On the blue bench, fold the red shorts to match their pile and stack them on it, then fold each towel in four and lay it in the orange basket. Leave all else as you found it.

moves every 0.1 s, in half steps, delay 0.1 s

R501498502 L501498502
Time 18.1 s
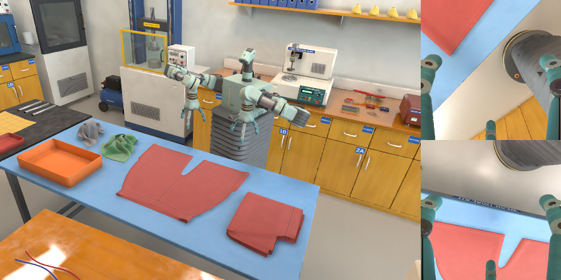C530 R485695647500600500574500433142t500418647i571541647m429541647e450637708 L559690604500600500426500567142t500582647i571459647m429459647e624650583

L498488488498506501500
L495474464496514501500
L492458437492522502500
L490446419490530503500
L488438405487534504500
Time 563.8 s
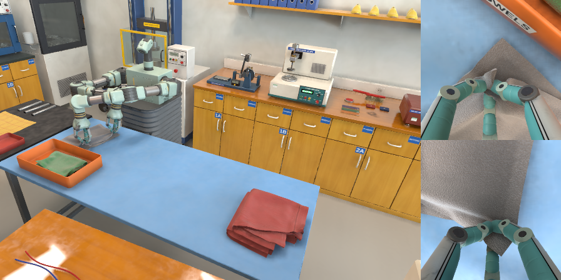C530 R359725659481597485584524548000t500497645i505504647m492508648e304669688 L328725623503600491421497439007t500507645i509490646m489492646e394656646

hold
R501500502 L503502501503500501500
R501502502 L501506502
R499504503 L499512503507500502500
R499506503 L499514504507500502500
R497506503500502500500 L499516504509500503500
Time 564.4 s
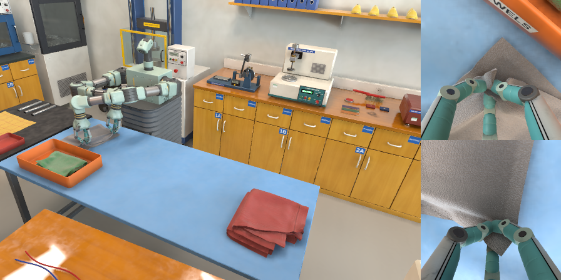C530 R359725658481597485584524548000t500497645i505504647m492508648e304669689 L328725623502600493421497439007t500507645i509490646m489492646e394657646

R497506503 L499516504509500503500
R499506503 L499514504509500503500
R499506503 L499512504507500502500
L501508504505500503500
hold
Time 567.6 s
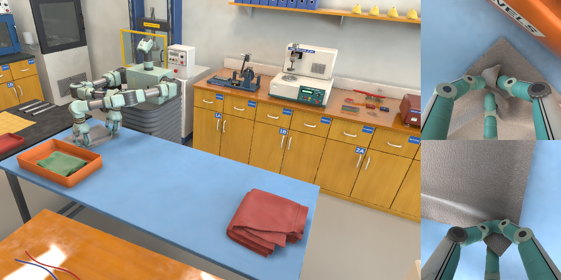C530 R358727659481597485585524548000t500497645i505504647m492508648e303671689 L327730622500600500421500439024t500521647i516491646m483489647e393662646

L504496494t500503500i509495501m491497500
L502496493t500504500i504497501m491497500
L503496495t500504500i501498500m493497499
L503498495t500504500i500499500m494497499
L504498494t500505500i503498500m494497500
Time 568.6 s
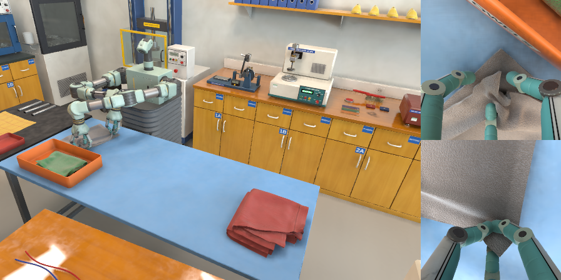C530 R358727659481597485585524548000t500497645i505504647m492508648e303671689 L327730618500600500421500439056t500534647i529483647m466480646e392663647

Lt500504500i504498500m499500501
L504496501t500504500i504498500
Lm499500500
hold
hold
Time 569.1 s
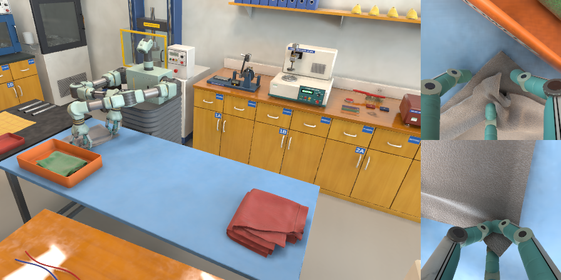C530 R358727659481597485585524548000t500497645i505504647m492508648e303671689 L327730618500600500421500439064t500540647i535480647m465480647e391663647

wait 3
Rt500527480i465478464m535476465
Rt500514490i479486481m523483481
Rt500498499i497497496m505493496
Rt500492501i505501499m498498499
Rt500492501i505502499m499497498
Rt500494501
Rt500496501i503503500
Rt500499500
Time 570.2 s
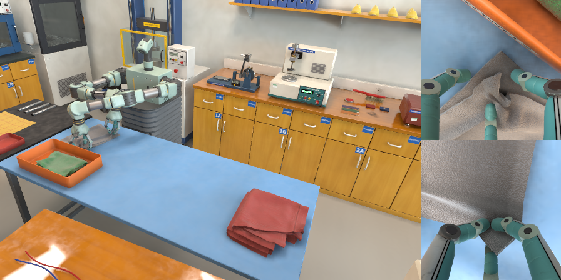C530 R358727659481597485585524548007t500488646i510504646m489506647e303671689 L327730618500600500421500439065t500541647i535480647m465480647e391663647

Rt500498500i505505501m497501500
R503496501
R504496501t500495500i508506501m494503500
Ri504503500m496503500
R506498500t500494500i504502500m495504500
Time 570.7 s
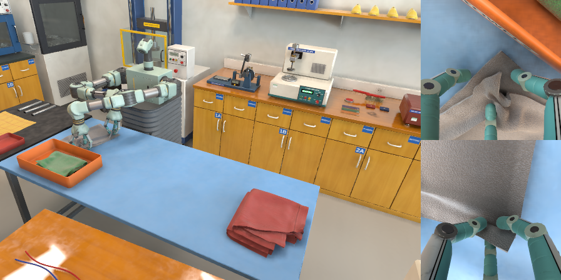C530 R358727659481597485585524548019t500483647i516510647m486507646e303671689 L327730618500600500421500439065t500541647i535480647m465480647e391663647

R506498498
R510498497497500497500t500496500i502501500m496502500
R515498493495498491500
R522496489491498484500t500497500i502501500m497502500
R530496482489498480500 L503498503
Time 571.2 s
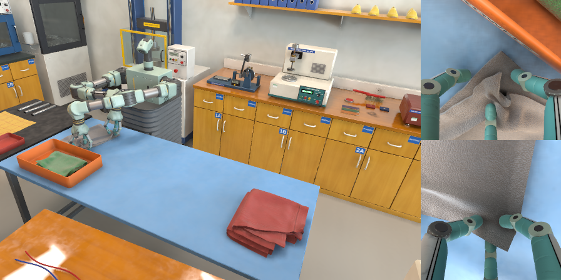C530 R360727658483597484585522548029t500478647i519512646m481511646e304671689 L327730618500600500421500439065t500541647i535480647m465480647e391663647

R533496479487498479500t500497500i503501500m497502500
R535496478487496479500
R528488482488496483500t500498500i502501500
R522474489491494486500
R515460493495494491500t500498500i501501500m499501500
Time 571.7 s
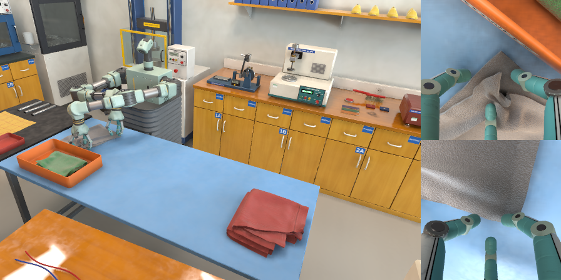C530 R366726654497597476587515548036t500474647i522513647m477513646e303677690 L327730617500600500421500439065t500541647i535480647m465480647e391663648

R510448497496492493500t500499500i501501500
R506452498
R504466499
R503482501
hold
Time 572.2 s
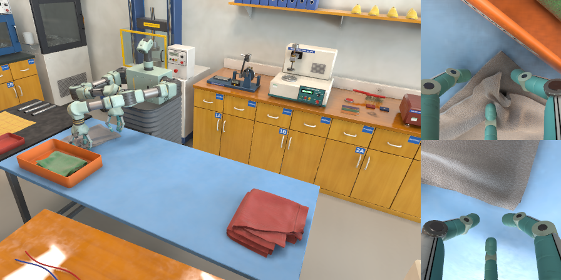C530 R367719653501596474585513551039t500473647i523514647m477514646e302674690 L327730618500600500421500439065t500541647i535480647m465480647e391663648

hold
hold
R492488502504494501500
R483478506508486504500t500499500i501500500m499500500
R463470510510480505500
R444468516513478506500
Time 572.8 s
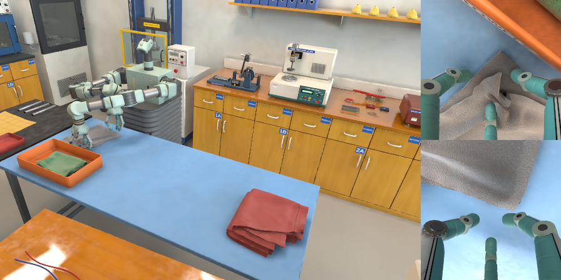C530 R366717653502597476583512554039t500472647i524514647m476514646e301672691 L327730618500600500421500439065t500541647i535480647m465480647e391663648

R425468522513478506500
R411470525513480506500
R402474528510480505500
R397478527510478505500
R397482527511478507500
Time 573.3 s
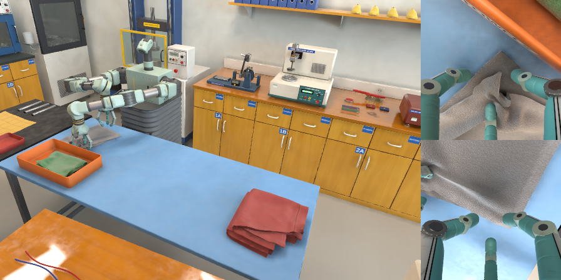C530 R350712657501599484574511566040t500472647i524514647m476514646e292666699 L327730618500600500421500439065t500541647i535480647m465480647e391663648

R400486522513478506500t500499500i501501500m499501500
R402492515512478504500
R401496507511478503500t500499500
R394500499509476501500
R390504492509476501500t500499500m499500500
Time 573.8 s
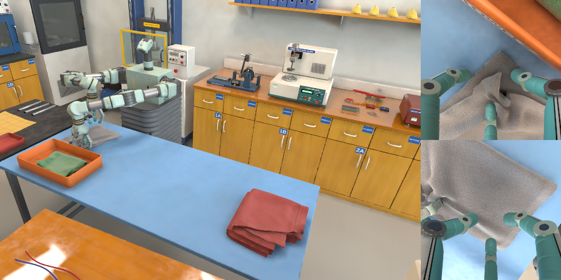C530 R331710661500600491563507577042t500471647i525515647m475515646e281661711 L327730618500600500421500439065t500541647i535480647m465480647e391663648

R388504484509476501500i501500500
R391506477509476501500
R403508468511476501500
R416508462509476501500t500499500i501501500m499501500
R433508455507478502500
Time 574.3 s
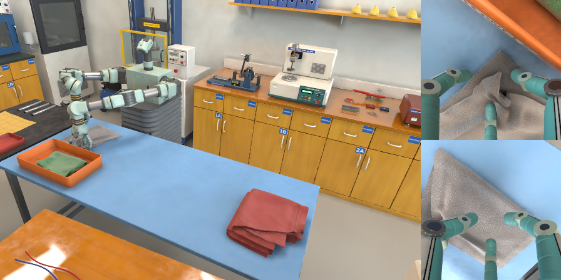C530 R309712657501600498550501587044t500470647i526515647m474515646e276658720 L327730618500600500421500439065t500541647i535480647m465480647e391663647

R446510450503482503500
R456512449501486502500
R460512448499488503500t500499500
R462514447498488501500
R463516445498490501500i501500500m499500500
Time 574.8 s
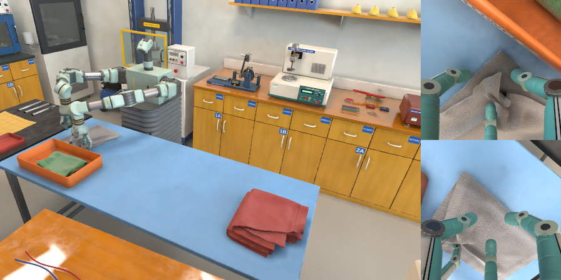C530 R299714647500600500540500592046t500469647i527515647m473515646e278657715 L327730618500600500421500439065t500541647i535480647m465480647e391663647

R466518442500490500500
R469518445500490500500
R478514459
hold
R498500492499498503500
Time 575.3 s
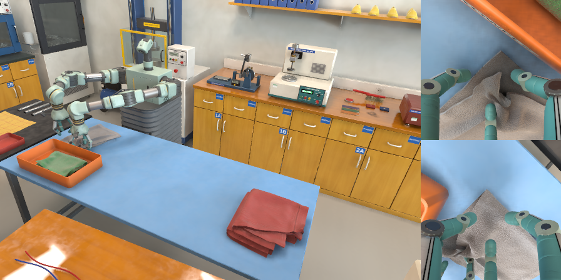C530 R292718637501600500533499594047t500469647i527515647m472515647e284659707 L327730617500600500421500439065t500541647i535480647m465480647e391663647

hold
hold
hold
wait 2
L505484503
L505470503
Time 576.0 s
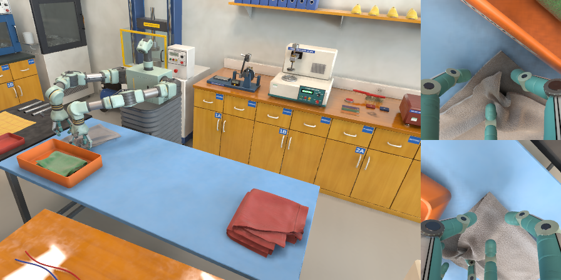C530 R292718636500600500533500594047t500469647i527515647m472515647e285659706 L327730617500600500421500439065t500541647i535480647m465480647e391663647

L505458503
L505454503
L505462503
L507470502499500498500t500497500i497501500m503501500
L507480502t500492499i490506498m509505498
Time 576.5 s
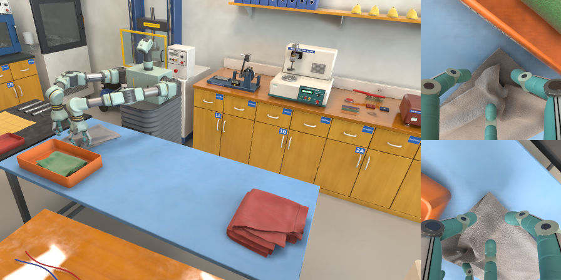C530 R292718636500600500533500594047t500469647i527515647m472515647e285659707 L327724617500600500421500439065t500541647i535480647m465480647e391659648

L507486502t500497500i497502500m503502500
L504490501t500494499i492504498m507504499
Lt500485496i483510494m517510494
L504494501t500497499i496502499m503502499
L506494500t500489497i487508496m513507496
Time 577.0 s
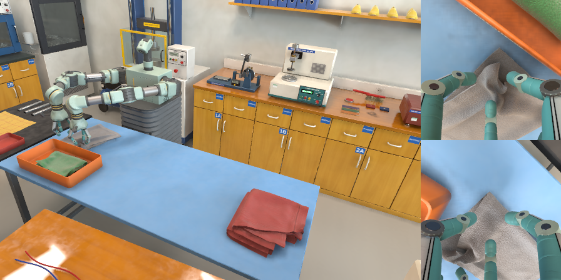C530 R292718636500600500533500594047t500469647i527515647m472515647e285659707 L327721617501600500421500439043t500531645i524486645m475485645e390658649

Lt500502502i506497503m495497503
L506496498t500497500i496502500m505503500
L506496498t500503502i505497503m496498503
Lt500497500i495503499m504503499
L506496498t500486495i483510492m516509492
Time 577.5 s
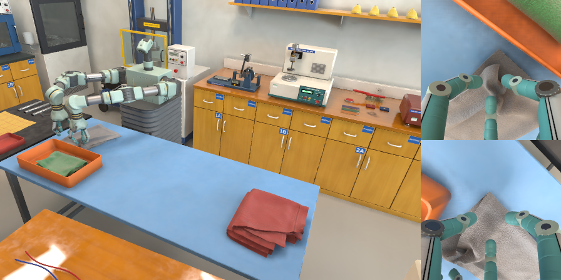C530 R292718636500600500533500594047t500469647i527515647m472515647e285659706 L327721616501600500421500439031t500526645i519489645m481489645e390658650

Lt500498501i500500501m500500501
L506498500t500497499i496502499m504502499
Lt500489495i488507493m513507493
L505498503t500503502i506496503m495497503
hold
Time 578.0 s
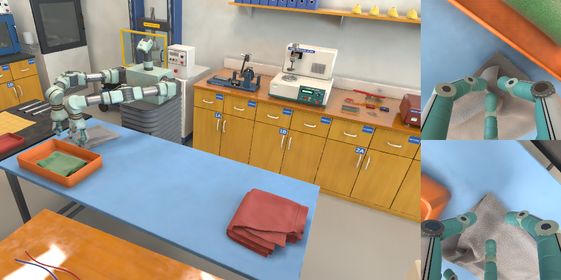C530 R292718636500600500533500594047t500469647i527515647m472515647e285659706 L327721615501600500421500439011t500517643i510494642m489494642e389659650

hold
Li506497502
L508498504
L508506504m499499500
L508514504
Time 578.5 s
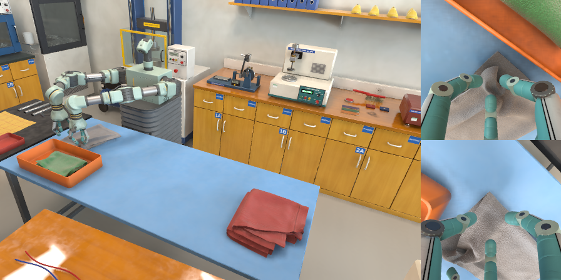C530 R292718636500600500533500594047t500469647i527515647m472515647e285659706 L327721615501600500421500439029t500523647i519489646m481489646e388659651

L508522506501502502500
L506526506m499500500
L506528506501504502500
L506530506m499500500
L506530504500504500500
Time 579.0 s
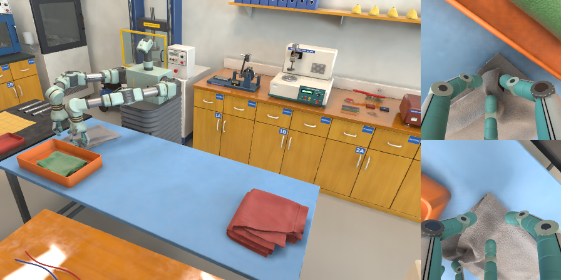C530 R292718636500600500533500594047t500469647i527515647m472515647e285659706 L327725616500600500420500440030t500523647i520489646m480489646e389661649

L506526504
hold
L508508504
hold
hold
